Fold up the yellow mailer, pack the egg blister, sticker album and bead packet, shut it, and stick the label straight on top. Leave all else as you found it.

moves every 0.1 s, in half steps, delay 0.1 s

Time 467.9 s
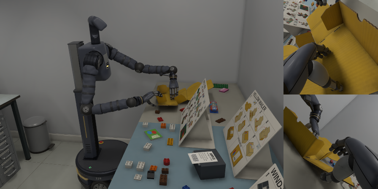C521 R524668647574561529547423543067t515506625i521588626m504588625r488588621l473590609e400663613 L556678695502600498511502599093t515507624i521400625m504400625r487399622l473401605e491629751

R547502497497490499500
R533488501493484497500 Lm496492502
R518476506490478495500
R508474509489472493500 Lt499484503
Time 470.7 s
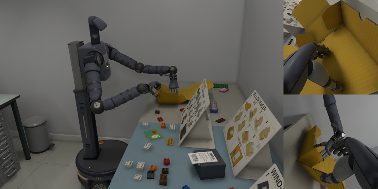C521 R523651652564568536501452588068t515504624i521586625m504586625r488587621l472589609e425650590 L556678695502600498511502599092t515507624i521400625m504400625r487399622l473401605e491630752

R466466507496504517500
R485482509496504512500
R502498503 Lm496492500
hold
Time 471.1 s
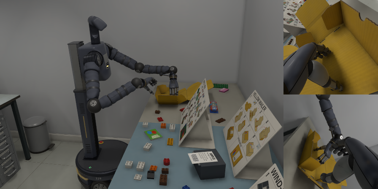C521 R515645653559574534507454588068t515505624i521588625m504588625r488588621l473589609e422645583 L556678695502600498511502599092t515507624i521400625m504400625r487399622l473401605e491630751

hold
Lm496492501
hold
Lm496492502
R514508496
Lt500485502
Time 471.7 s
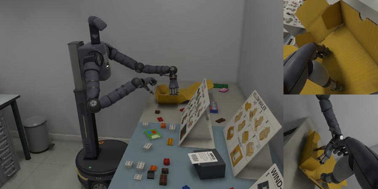C521 R515645652559574534507454588068t515505624i521588625m504588625r488588621l473589609e422645583 L556678695502600498512501599093t515507624i521400625m504400624r487399622l473401605e491629751

hold
hold
R529498498493500511500t500499500i500501500m500501500r500501500l500503499 L499526503t500486503i500499501m496490502r500498500l499498499
R551486499485502521500i500502500m500502500r500502500 L500490504505498504500t500491502i500502501m498497502r500501500l499500500
R562476497481502526500 L504458500503496501500t501497501m501499501
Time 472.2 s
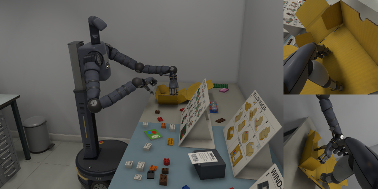C521 R517644652556576533509455589068t515505624i521588625m504588625r488588621l473589609e424644583 L555678695502600499512501599090t514503625i521399625m502398626r487399622l473401605e491630752

R556472499482502528500t500498500i500502500m500502500r500502500l500502499 L502424499501496497500t501491500i500510501m503509499r500505500l500502501
R545468500483502525500 L497410502500496496500t501474500i500514501m502512499
R538472500482504520500 L498412504499496494500t500506498i500493498m501499499l500503501
R527486502490502514500 L502418503499496494500t500510498i500495497m500503500r500504500
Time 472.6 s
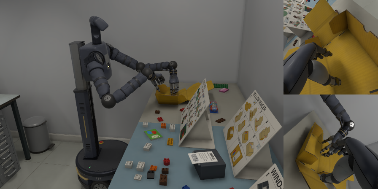C521 R528639651540589520517471594072t515503624i521591625m504590625r487591621l473590609e446636584 L556665695503600499509500600067t515489627i521412629m504402626r487403622l472403606e492629756

L504422507500494496500t500512499i500485497r500502500l500501500
R499502498 L505428516497490495500t501486500i500501500m500508500l500497499
L506438529491486494500t500499499i500499498m500504499r500505500l500502501e502490537
L513456555486480492500i500508499m500504500
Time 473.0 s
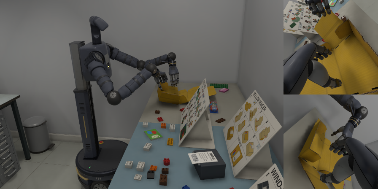C521 R532638651535592516520476595073t515503624i521591625m504591625r487591621l474589609e452633585 L557648697508600498504501600075t515494626i521403627m504406626r487405622l473408608e494625759

R504504507498500501500t500499500i500501500m500501500r500501500l499504499 L521472576481472493500t500504499m500505500r500505500l500505501
R524506527494500509500 L525484586478470495500t500498499i500508499m500505500r500505500l500504500
R542506549488500519500t500498500i500502500m500502500r500502500l499505498 L527488585478470495500t500496500i500506500m500505500r500505500l500504500
R557504566486500527500i500501500 L535500579476472491500t500496500m500505500r500505500l499504500
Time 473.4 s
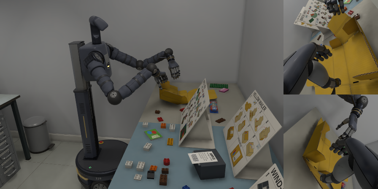C521 R533638653533593514520478596074t515502624i521591625m504591625r487592621l473591608e455633587 L561640711514598487486515598066t515493624i521412625m504412626r487411622l473413609e490628772

R564508573483498529500t500497500i500502500m500503500r500503500l499504499 L545512573472476489500t500495500i500505500m500505500r500505500l500505500
R562518574483498529500i500502500 L553528563468482487500i500505500m500505500r500505500l500504500
R557534573485498526500t500497500i500503500m500503500r500503500l499505498 L561542554467486485500t500496500i500505500m500505500r500505500l500503500
R540558565493496519500t500497500i500503500m500503500r500503500 L570560537470486486500t500497500i500502500m500501500r500504500
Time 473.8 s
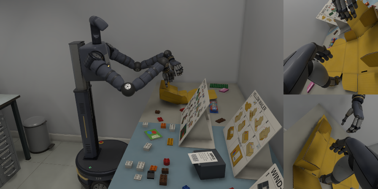C521 R546641667512599503522494597079t515500624i521593625m504594625r487594622l472595607e476625604 L571642726525592471471536589054t515488624i521419625m504418625r487418622l473419609e483634779

R526578554497494511500t500497500i500503500m500503500r500503500l500503499 L576570524473486486500t501482498i500509499m500505499
R515588540500494504500t500497500i500503500m500503500r500503500 L569572513477488489500t500495500i500503500m500502500
R509588530502496503500 L558562506482490490500t500502500i501500500
R504588518501498502500 L534538502490494492500
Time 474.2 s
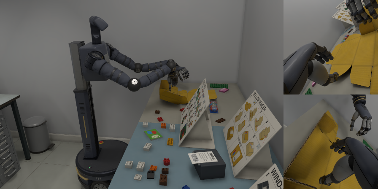C521 R552655679501600499518500598086t515496624i521597625m504597625r487598622l472598606e483625619 L587655732536581455467557576037t516476624i521426625m504422625r487422622l472420609e486634772

R503584508
R498578501 L502500499i500499500
R497566499
R499554498
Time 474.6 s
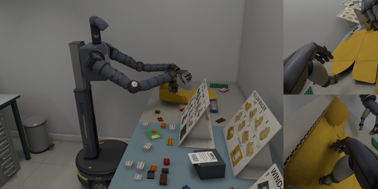C521 R553673682500600500518500598088t515495624i521598625m504598625r487599622l472598606e481630624 L591660732541578452467561572046t515484624i521423625m504422625r487422622l472420609e489630769

R500542500
R498544497
R499558494
R499560491t501504501m500503502
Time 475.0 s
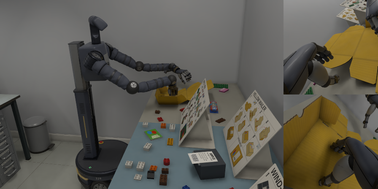C521 R553678683502600501517499598090t514492623i521598625m504596624r487599622l472598606e480632626 L590659732541578452468561572047t515484624i521423625m504422625r487422622l472420609e489630769

Rm500505502
Rt501506502i499501500
Rt500507502m499506502
R496560490m499507503 L509512499499500503500
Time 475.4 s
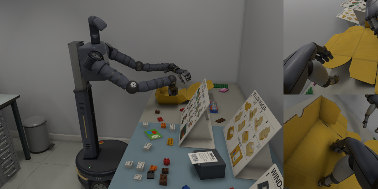C521 R553678683502600501517498598090t515491623i522597626m505595624r487599622l472598606e480632627 L590659732541578452468561572047t515484624i521423625m504422625r487422622l472420609e489630768

Rt500508502m499508503 L512536500498490504500
Ri499502499m499509502 L515564498497480507500
Rt500509501 L513578490497480507500
Rt500510502i500501500m498510502 L511570479499484506500
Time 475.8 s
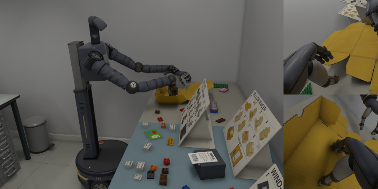C521 R553678683503600502517498598090t515492624i521598625m505595624r487599622l472598606e480632626 L590665732543578454461561569047t515484624i521423625m504422625r487422622l472420609e487633767

Ri500499500m498511502 L505546466501494502500
Rt500511502m498512502 L499520456504508500500
Rt500511502m497512502 L492496465508522497500
Rt500512501m497513502 L486480478511532498500
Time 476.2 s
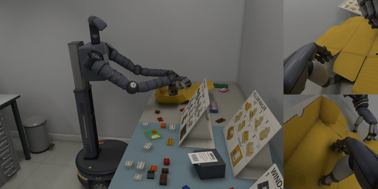C521 R553678683503600501517498598090t515492624i521598625m505596624r487599622l472598606e480632626 L589673726544579457458561568045t515484624i521423625m504425625r487422622l472420609e485637763

L483474487514536500500
Rt500512502m497513502 L480474487517534501500t501498500
Rt500512502m497513502 L480472472521522503500
Rt500513502 L482470455523508507500m500501500r500502500l500502500
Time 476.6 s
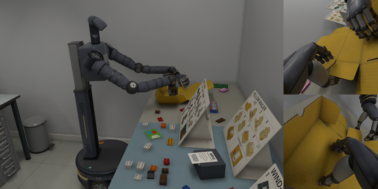C521 R553678683503600501517498598089t515493624i521598625m505597625r487599622l472598606e480632626 L583667722534583455477553581048t514486624i521423625m504422625r487422622l472420609e488632764

Rm497513501 L487478437522496510500t501494500i500503500m500502500r500506500l500506500
Rm497514501 L495492430518488510500t501486498i500507499m500504499
L503506437507484507500t502473494i499513498m500507498
Rt500513502m496514500 L510516451497484502500t503468491i499515497m500508498
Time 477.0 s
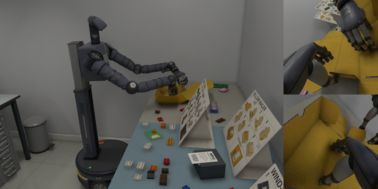C521 R553678682503600502517498598088t515494624i521598625m504597626r487599622l472598606e480632626 L578661710530590470475538589042t515482624i521426625m504424625r487426622l472425609e486636763

L515524463490486499500
L517532471490488499500t501495499i500502500m500501500
L520538478490490499500t500498501i500505500m500507500r500504500l500504500
L519540486492494498500t500499501i500506499m500508499r500507500l500507500
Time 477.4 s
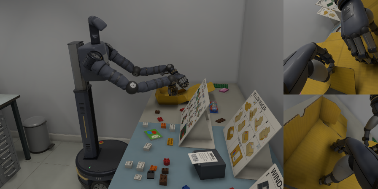C521 R553678682503600501517498598088t515495624i521598625m504598626r487599622l472598606e480632626 L579663701534589469465542584002t518453616i520439623m504432623r488428622l472426609e483640759

Rt501512502m497514500 L517542489492496498500t500496499i500508498m500508499
L516538495494496499500t500495499i500507498m500506499
L509508515504502502500t500501501i500504499m500502500
L502472537513510506500t499513505i500496501m500496502r500498500l500498500
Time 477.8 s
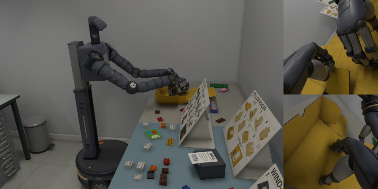C521 R553678682503600501517498598088t515495624i521598625m504598626r487599622l472598606e480632626 L580670698537586466463547580000t517451617i521442623m504440623r488434622l472432609e482642755

Rm496514499 L502462553518516506500t498522506i500490502m500491502r500497500l500497500
L505478558518522506500t498519506i500491502m500493502r500499500l500499500
L509494544519526505500t499512503m500496501r500499500l500499500
Rm497514500 L511506526523528502500t500503501i500500501m500500501r500502500l500501500
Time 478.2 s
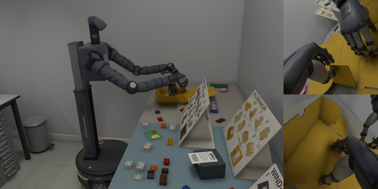C521 R553678682503600501517499598088t515495624i521598625m504598625r487599622l472598606e480632626 L578662708531591472471537588020t515469623i521434625m504434625r488432622l472430609e485637762

L512512511526528500500m500501500r500501500l500501500
L511514507527528498500t500497500i500503500m500503500r500503500l500503500
L510516505527530498500t500493499i500503499m500502499
Rm497515500 L509516506525530499500t500498500i500503500m500502500r500502500l500503500
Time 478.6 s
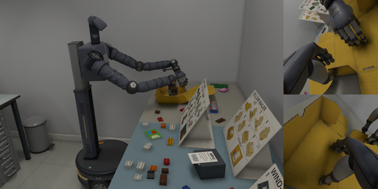C521 R553678682503600501517499598088t515495624i521598625m504598625r487599622l472598606e480632626 L578663712528595483491520598023t515472624i521435626m504434625r488434622l472432609e492628762

L509514506525526499500t501491498i500506499m500502500r500502500
Rt501513501 L510514505522524498500t502481493i500511496m500505498
L511512503513516499500t503472488i500516494m500508497
Rt502513501 Lt499507502i500496501m500500501
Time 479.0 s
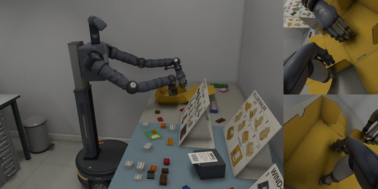C521 R553678682503600501517499598088t515495624i521598625m504598625r487599622l472598606e480632626 L578664714528596495512502599007t516462622i521442624m504438625r488437622l472434609e497619757

Lt498515505i500493503m500497502
Rm497514501 Lt499509503i500496501m500497501r500503500l500504500
Rt502513502 Lt502483494i500509497m500505498r500507500l500507500
Rm497513501 Lt505463482i499520492m501511496
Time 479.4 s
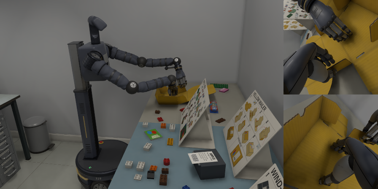C521 R553678682503600501517499599088t515495624i521598625m504599625r487599622l472598606e480632626 L578664714528596496514500599015t515468624i521438625m504438625r488437622l472435609e497618757

Lt506461478i499521491m501512496
Lt504471482i499519491
Lt504472483i498521491m500510496r500501500l501501500
Lt503471482i496522490m500511495r500502500l500502500
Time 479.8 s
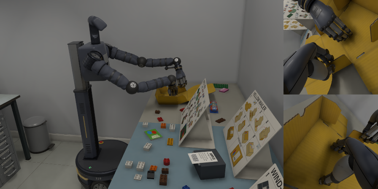C521 R553678682503600501517498599088t515495624i521598625m504599625r487599622l472598606e480632626 L578664714529596496514500599000t517455620i524443624m505442624r488444622l472441609e497618757

Ll500503500
Rt501512502 Lt505470482i499523489m501512495r500502500
hold
hold
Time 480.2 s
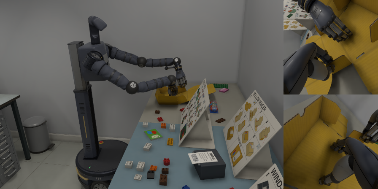C521 R553678682503600501517498599088t515495624i521598625m504599625r487599622l472598606e480632626 L578664714528596496514500599000t516455621i521443624m505443624r488446622l472444609e497618757

Rm496512500
Rt501512502
L508510502
L498508504
L484506505499500498500
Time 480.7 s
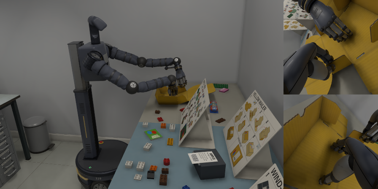C521 R553678682503600501517498599088t515495624i521598625m504599625r487599622l472598606e480632626 L578664714528596496514500599000t517455621i522443624m505443625r488446622l472445609e497618757

L476506508500500496500
L476506508501500497500
L478510506501500497500e475534536
L480514505500500496500t504468480i498524488m499512494r500501501l500502500e474530535
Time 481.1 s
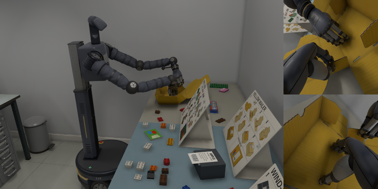C521 R553678682503600501517498599088t515495624i521598625m504598625r487599622l472598606e480632626 L572662715533594496514500599000t517456621i522444625m505444624r487447621l472445609e492627764

L481516507498500497500t504467480r501505498
L483516506498500497500m500511495r501509496
L484518505500500496500
L485520507500498496500
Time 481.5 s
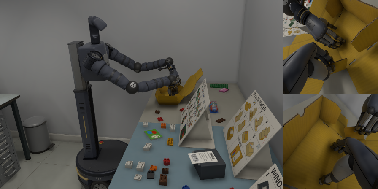C521 R553678682503600501517499599088t515495625i521598625m504599625r487599622l472598606e480632626 L567663715539592494515500599000t515456622i520445625m504445623r487445622l472446609e486633771

L485522507500498496500
L485524507499498494500m500509496r502506497
L487524506499498494500
L487526506498500497500
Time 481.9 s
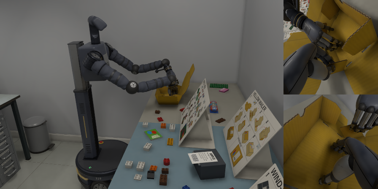C521 R553678682503600501517499599088t515495625i521598625m504599625r487599622l472598606e480632626 L562664716546588494514500599000t515457622i520445624m504445623r487446621l472447609e481639775

L488528507498500497500t506465479r501505498
Rt501512502 L490528506500498496500
Rt501511502 L496524505
Rm497513501
